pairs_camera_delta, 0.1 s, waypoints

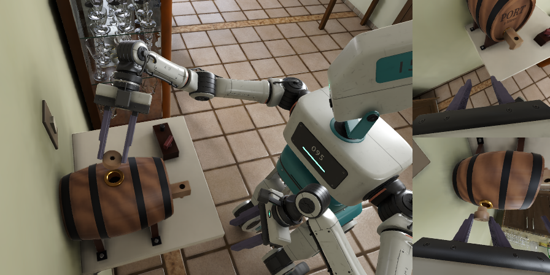R -229 46 751, -19 98 -2, 96 19 22, 44. L 81 265 835, -59 50 64, 0 -79 61, 58. Base. Camera 964, 10 -61 -79

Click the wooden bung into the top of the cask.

R: position x=-1 y=+18 z=-6 rotation rx=-4.9 ry=+11.9 rz=-1.1 grip=-10 | L: position x=-1 y=+0 z=+1 rotation rx=+0.5 ry=-0.3 rz=+0.3 | base forward=+0 left=+0 turn_left=+0.0
